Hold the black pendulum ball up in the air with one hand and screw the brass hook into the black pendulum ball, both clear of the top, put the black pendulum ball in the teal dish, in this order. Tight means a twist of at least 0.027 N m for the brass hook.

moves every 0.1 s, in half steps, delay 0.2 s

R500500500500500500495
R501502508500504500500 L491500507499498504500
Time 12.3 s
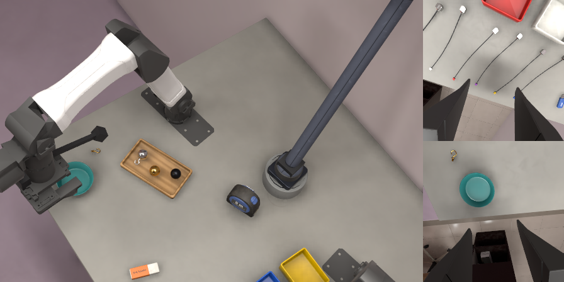C563 R447807379501600500570499429075 L551806273499600500571501429075

R502506521500510500486 L475500514499494508491
R509512544500524500500 L449500534497488518500
R514518569500538500482 L419500557495482530493
R524528594500550500500 L399498580497478538500
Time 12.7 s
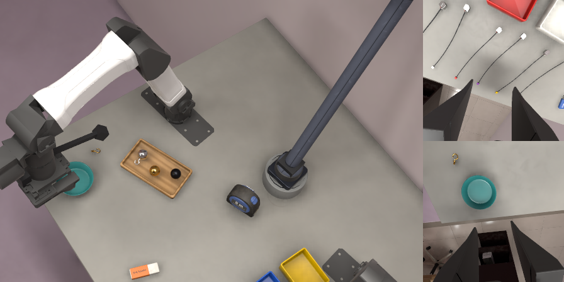C563 R447808381501600500567499426056 L548806274496600499572502431066

R538538608500558502489 L390494594503478543493
R545548605500556500500 L394488607509478544500
R544556587500548500496 L401480615515480543492
R534560561500534500500 L412472623519482542500
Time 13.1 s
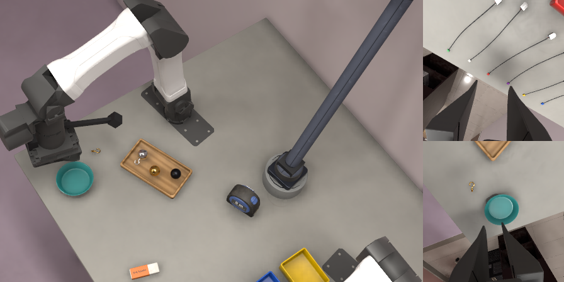C563 R452814399500600500541500409027 L530806289473596497578520441052

R522560534500520500500 L423466629525486543493
R509552516500510500500 L436462635530490540500
R505540505 L447458639536492539493
R502524500 L463452642539496535500
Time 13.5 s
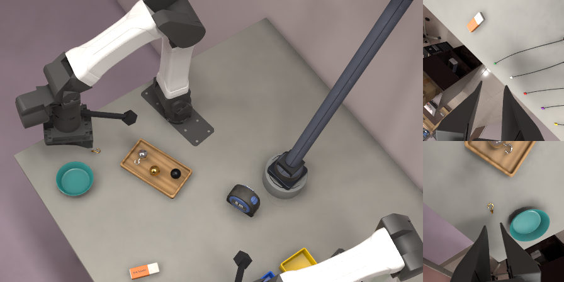C563 R458825409500600500521500402023 L513801312447585504574548453037

R502512500 L477450640541498532500
L490456616536500525500
L497466587527502517500
L501478553517502509500
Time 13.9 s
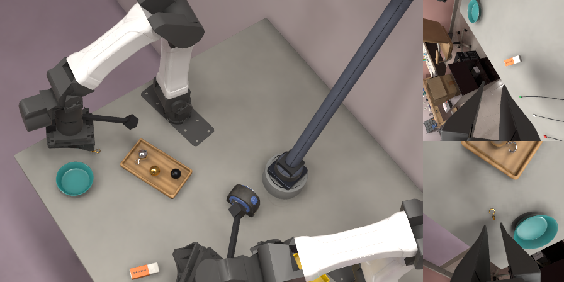C563 R458829409500600500520500402023 L507792338430569521562572470030

L502490525510502504497
L501496508504500503497
hold
hold
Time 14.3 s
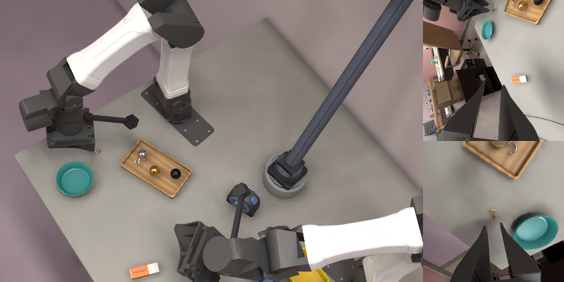C563 R458829409500600500520500402023 L507789347427562528558578477027

hold
R500510498500502500497
R500520498500502500496
R500528498
R502530498500500500500
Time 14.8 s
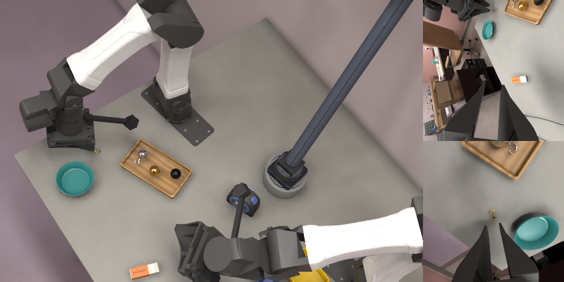C563 R458830409500600500520500402019 L507789347427562528558578477027

R502524498
R500516498
R498510498
hold
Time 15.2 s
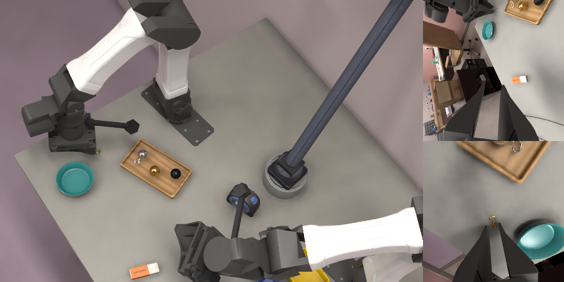C563 R459834409500600500520500402019 L507789347427562528558578477027

hold
hold
R500502498500500500495
R498502498
hold
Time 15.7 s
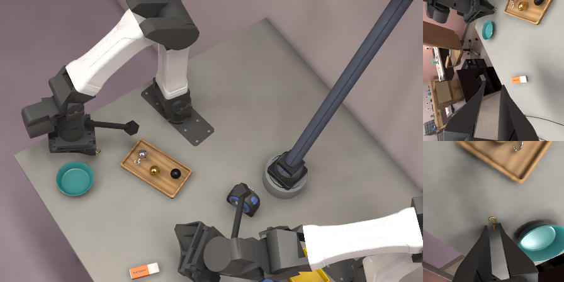C563 R458835409500600500520500402019 L507789347427562528558578477027

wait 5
R496500497
hold
hold
hold
R498500500500502500497
R498500500500502500496
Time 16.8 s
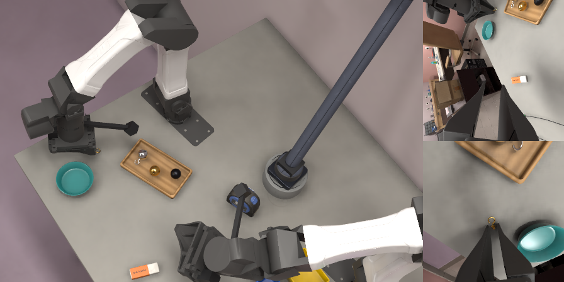C563 R458835409500600500520500402014 L507789347427562528558578477027

hold
R498500498500500500497
hold
hold
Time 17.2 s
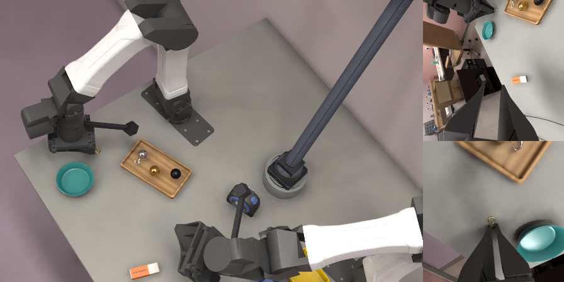C563 R458835409500600500520500402006 L507789347427562528558578477027

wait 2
R500488500
R500474498500502500500
R504456487496504497500
R511444470493510495500
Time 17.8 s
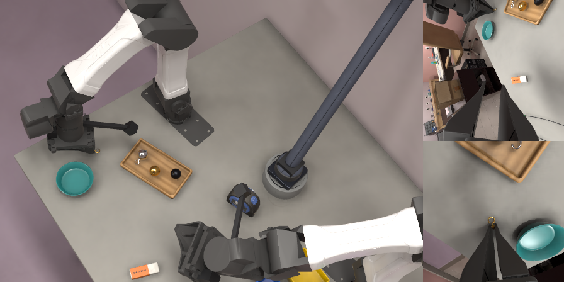C563 R458834409500600500520500402006 L507789347427562528558578477027

R525444437486518487500
R541450408479524478500
R552454387477530470500
R562454379480534464500
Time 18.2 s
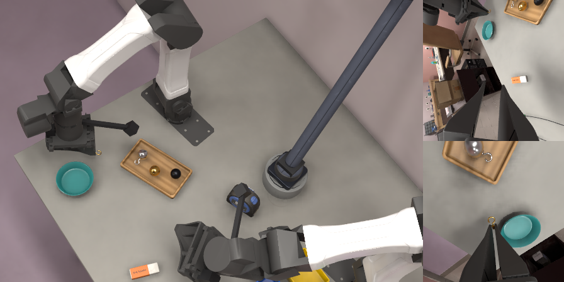C563 R461825401505600494513493401006 L507789347427562528558578477027

R572450377483534458500
R578446378486534453500
R583442387493534450500
R583440397497532449500
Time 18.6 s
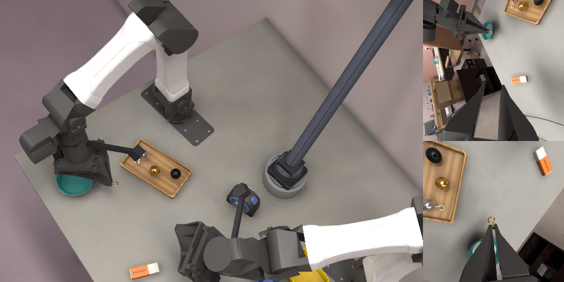C563 R472816378525594478489480403006 L507789347427562528558578477027

R584438405503528450500
R580438413505524450500
R576440428507520459500
R567446445507514469500
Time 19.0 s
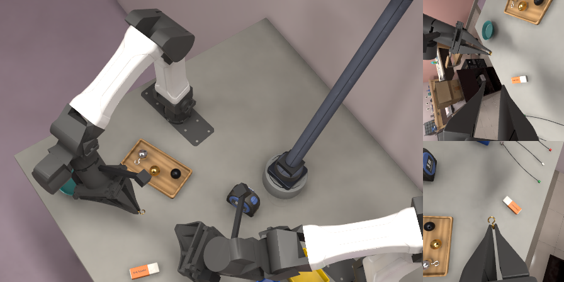C563 R488805359548582469465486407006 L507789347427562528558578477027

R551460464505508483500
R532474479
R518484491
hold
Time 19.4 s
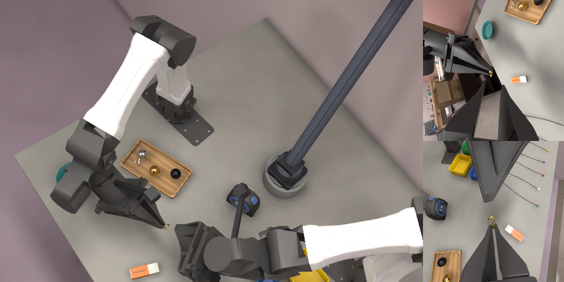C563 R499796350559574468456497410006 L507789347427562528558578477027

hold
R500496498498502498500
hold
hold
L493498503497502504500
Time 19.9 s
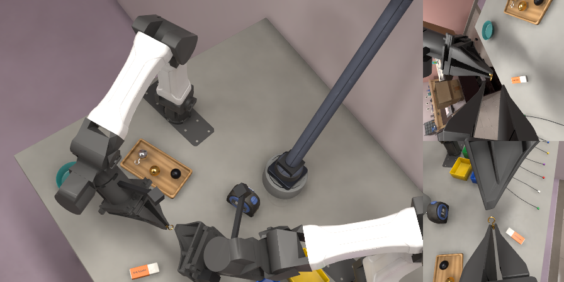C563 R500795350559574468456497410006 L507789347427562528558578477027

L487500504495504507496
L481506505492506509500
L479508506490506508496
L483508505
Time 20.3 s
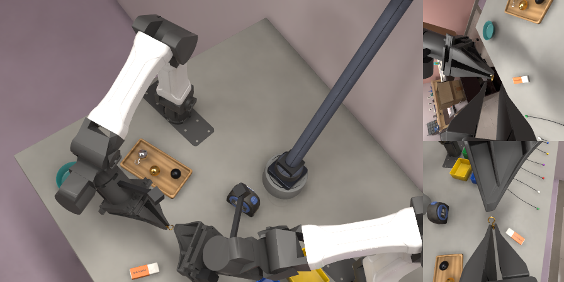C563 R500795350560574468456497410006 L506789347426561528556579475023

L487506504495502503500
L490504500
hold
hold
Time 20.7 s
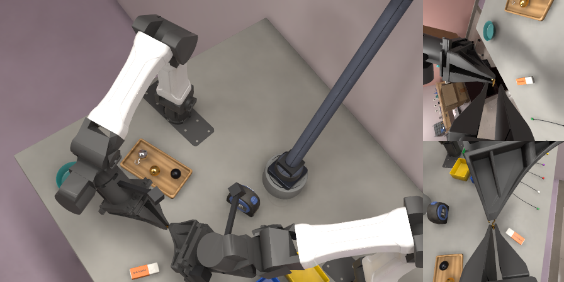C563 R500795350560574468456497410006 L503791348425560528553580471019

hold
L494500501500502502494
L489504504
L491504505498502500496
hold
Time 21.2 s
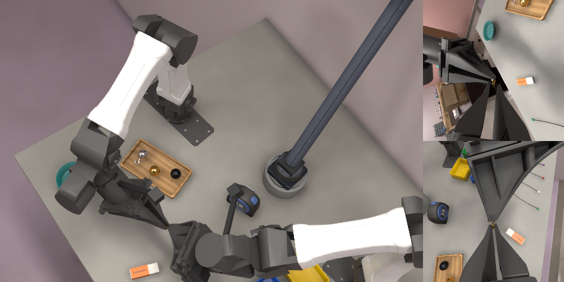C563 R500795350560574468456497410006 L503792349425560529553580471013

L498498502500502502497
hold
L498500502500500500497
hold
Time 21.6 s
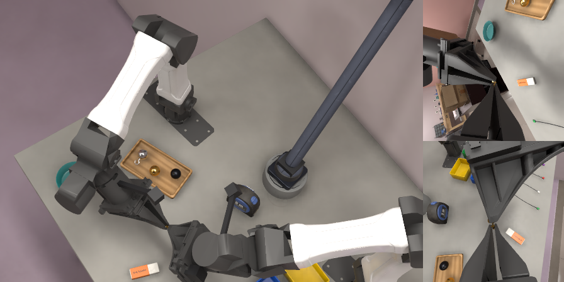C563 R500795350560574468456497410006 L502792349426560529553580470002

hold
L500500500500500502504
hold
hold
hold
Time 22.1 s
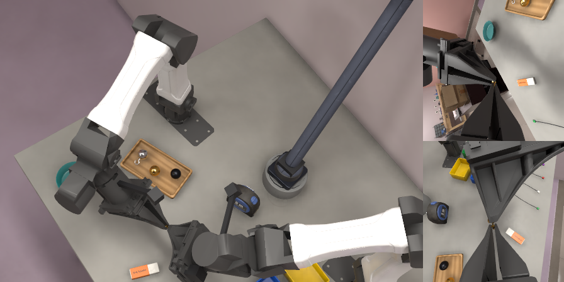C563 R500795350559574468456497411006 L502792349426560529553580470001

hold
R500496498498500498516
hold
hold
R502498498
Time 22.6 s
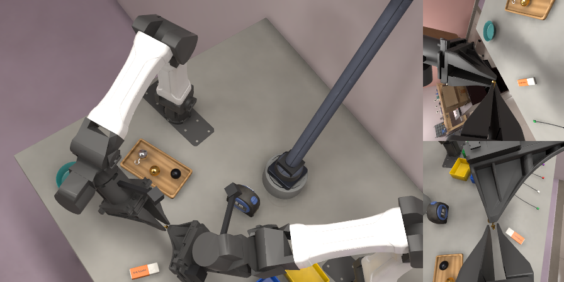C563 R500795350560573468455497411022 L502792349425560529553580470001

R498498502500500498503
R489500506
R483500513498496502505
R480500523493490507500
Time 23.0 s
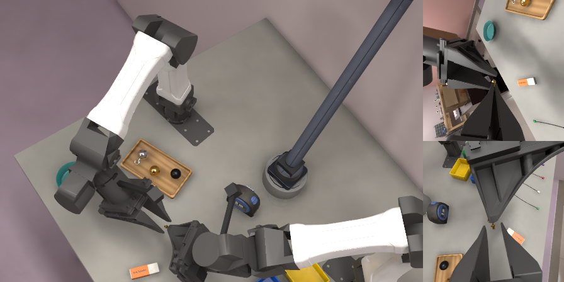C563 R500795350560573468455497411025 L502792349425560529553580470001

R492498535483476517504
R516492549472458530500
R536488559464442540500
R546490565461432546500
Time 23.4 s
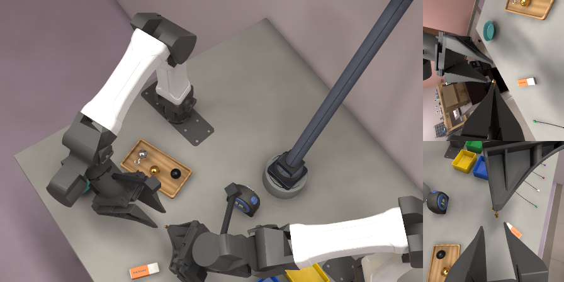C563 R497795354558575468465487407034 L502792349425560529553580470001

R547496567461426548503
R546502573461420550500
R540508574463414550500
R530514574463410550500
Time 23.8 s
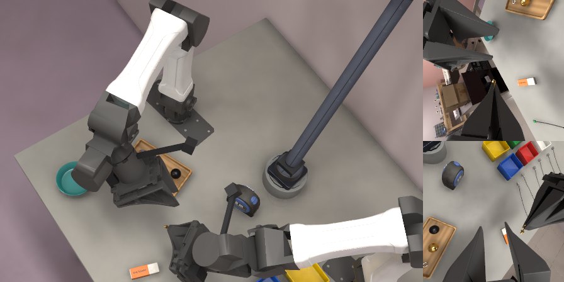C563 R506793366548583471515460410037 L502792349425560529553580470001

R520520571467410549500
R513524565470414545500
R506526558474414542500
R501528553476410543500
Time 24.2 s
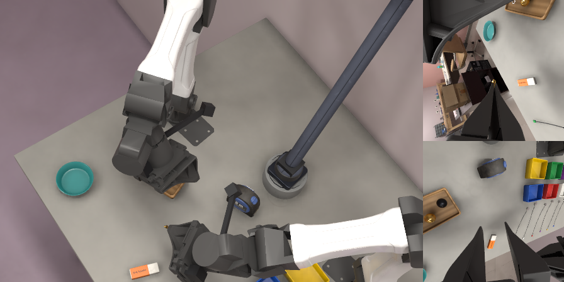C563 R511796379536590474572456447037 L502792349425560529553580470001

R496532548478406543500
R491534541483404542500
R488534534485402540500
R485532528489406539500
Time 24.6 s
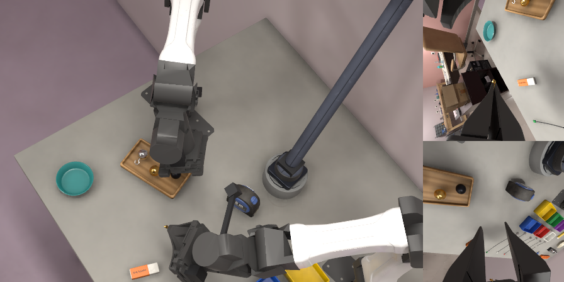C563 R511801389525594478597475504037 L502792349425560529553580470001

R486530524491406537500
R487530518496404536500
R488532512498400534500
R490532508502400535500
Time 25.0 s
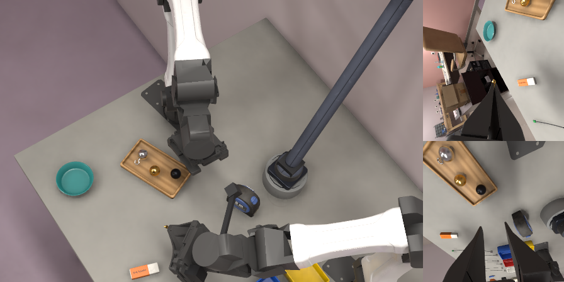C563 R509807394513598484578500562037 L502792349425560529553580470001

R495530505504402533500
R497530504507404532500
R500532502509406530500
R502534500511410530500
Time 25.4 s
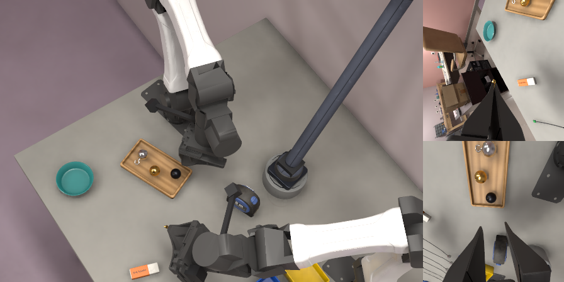C563 R507813396500599490523510597037 L502792349425560529553580470001

R502538500512424526500
R500544498509444520500
R498542498506466511500
R496536497
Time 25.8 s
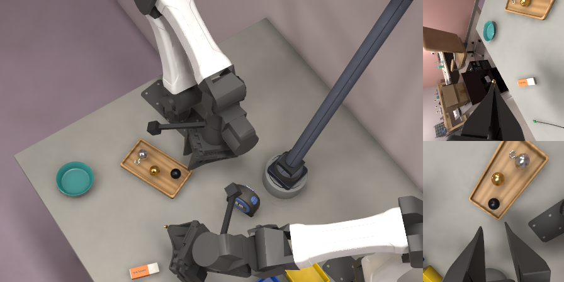C563 R508820396487599493468503595037 L502792349425560529553580470001

R494524497
R496514497
hold
hold
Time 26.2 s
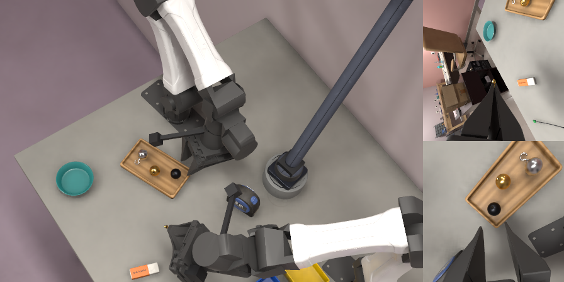C563 R507826396485599493459500591037 L502792349425560529553580470001

R498500500
R494502499500496502500
R487506496498490500500
R479514494498484500497
R473520493500480500500
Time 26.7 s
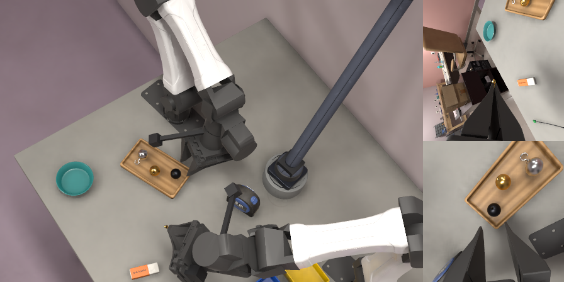C563 R507826396485599493458500591037 L502792349425560529553580470001

R476524496500482500497
R484520497
R492514499
R498508498
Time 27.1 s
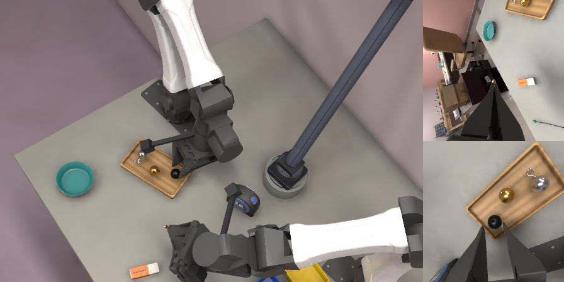C563 R503829395486599491449500586031 L502792349425560529553580470001

hold
hold
hold
R502504500506498501500
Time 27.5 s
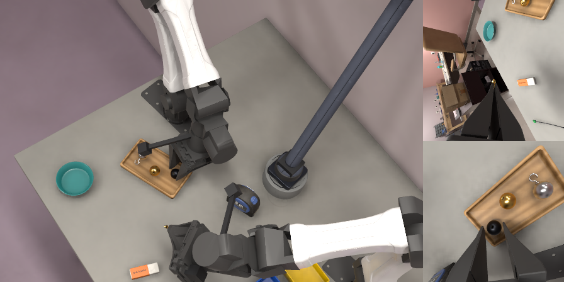C563 R502831395486599491448500585031 L502792349425560529553580470001

R506508503510496502500
R506510503510496502500
R506512503508496501500
hold
hold
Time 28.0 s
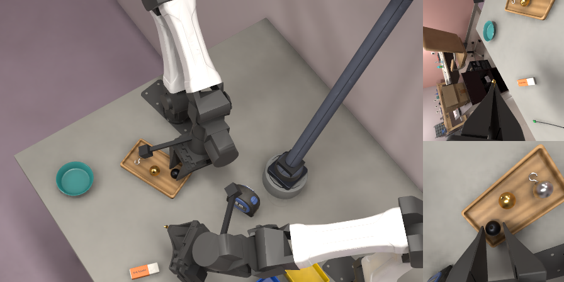C563 R502832395484599495447496585031 L502792349425560529553580470001

hold
R502502498500498498497
hold
R504502499500498498497
